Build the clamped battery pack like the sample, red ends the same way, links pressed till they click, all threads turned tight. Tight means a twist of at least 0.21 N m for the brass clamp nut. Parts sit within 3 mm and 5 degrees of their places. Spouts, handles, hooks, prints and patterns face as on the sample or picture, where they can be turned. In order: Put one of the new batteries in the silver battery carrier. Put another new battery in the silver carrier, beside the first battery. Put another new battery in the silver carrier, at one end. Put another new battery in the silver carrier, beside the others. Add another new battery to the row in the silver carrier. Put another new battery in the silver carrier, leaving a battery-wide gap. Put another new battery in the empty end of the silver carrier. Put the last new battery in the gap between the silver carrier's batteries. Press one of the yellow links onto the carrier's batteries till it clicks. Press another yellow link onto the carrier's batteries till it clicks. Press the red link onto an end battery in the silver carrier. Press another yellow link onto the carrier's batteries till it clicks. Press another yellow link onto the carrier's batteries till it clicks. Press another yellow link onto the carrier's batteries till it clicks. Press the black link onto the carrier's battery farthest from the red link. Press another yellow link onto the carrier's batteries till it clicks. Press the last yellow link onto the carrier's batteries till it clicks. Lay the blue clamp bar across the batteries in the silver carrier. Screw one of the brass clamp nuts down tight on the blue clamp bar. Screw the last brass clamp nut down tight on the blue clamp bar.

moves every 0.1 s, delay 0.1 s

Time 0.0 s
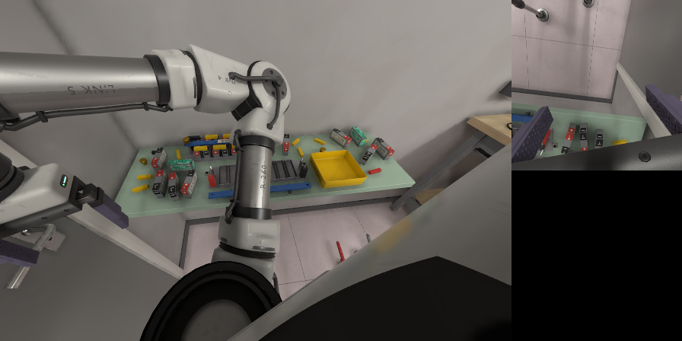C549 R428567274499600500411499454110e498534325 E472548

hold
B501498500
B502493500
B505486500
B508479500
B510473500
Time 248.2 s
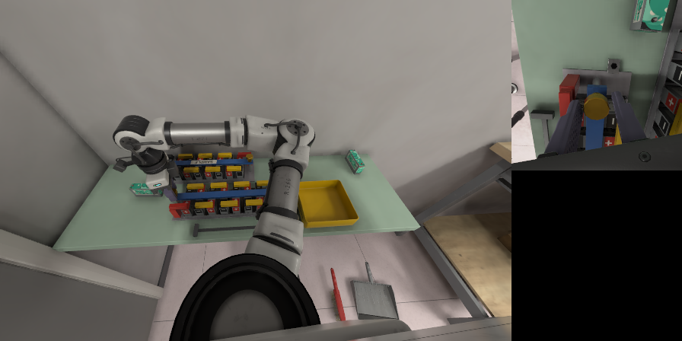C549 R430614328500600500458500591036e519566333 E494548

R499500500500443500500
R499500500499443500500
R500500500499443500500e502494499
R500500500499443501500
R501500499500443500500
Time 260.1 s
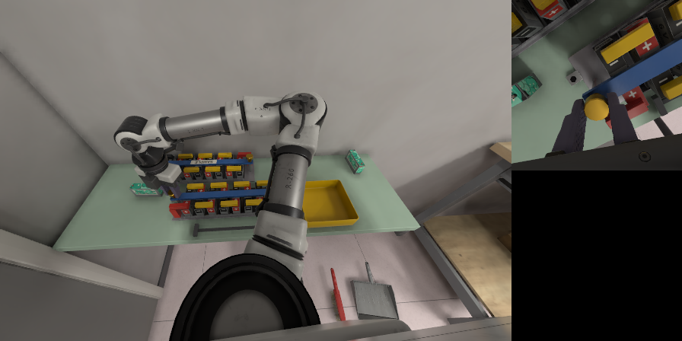C549 R430614328499600500595501468026e520547329 E494548

R501500501500521499500e499496499
R501500501500519499500
R501500501500515499500
R501500501500509499500
hold
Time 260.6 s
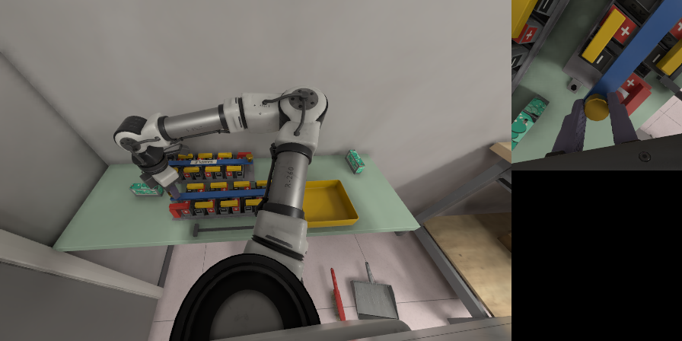C549 R430614328499600500579500438026e519545328 E494548

hold
R501500501501502500514
hold
R501500500500501499500
hold
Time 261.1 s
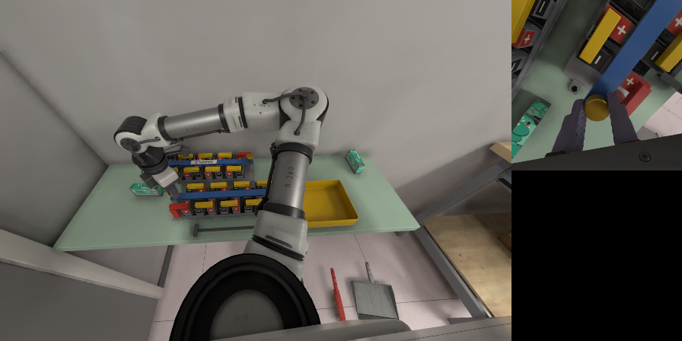C549 R430614328499600500577501436026e519545328 E494548

hold
hold
hold
hold
R499491500e502506502
R499479499e503509503
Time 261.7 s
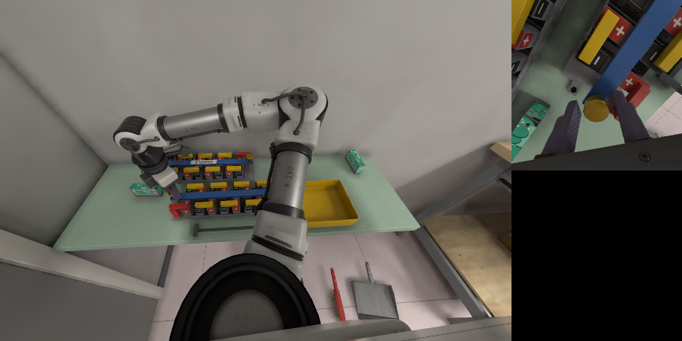C549 R430614328500600500576500435040e519544328 E494548

R500463494e503497498
R501452486500500500530e502485494
R501453477e499493498
R502461474e498496499
R502474479e498494498
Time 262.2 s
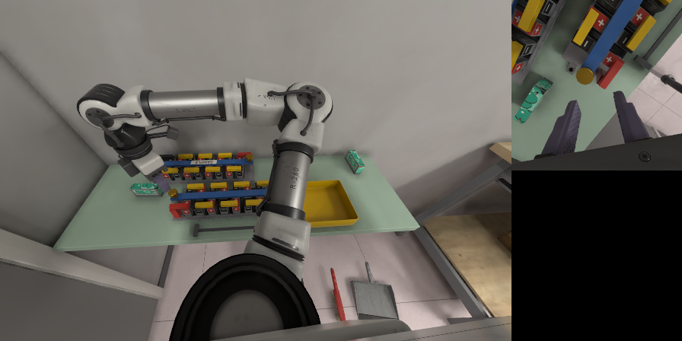C549 R430593320500600500576500435041e520543328 E494548

R501484486
R500493493
R500498498
hold
hold
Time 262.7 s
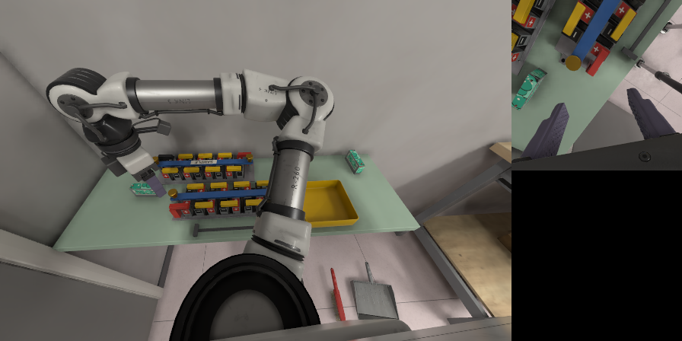C549 R431587315500600500576500435070e519541327 E494548

hold
hold
hold
hold
hold
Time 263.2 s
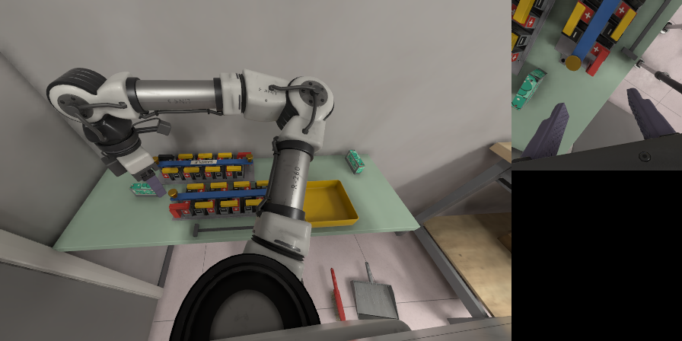C549 R431587315500600500576500435070e519541327 E494548

done
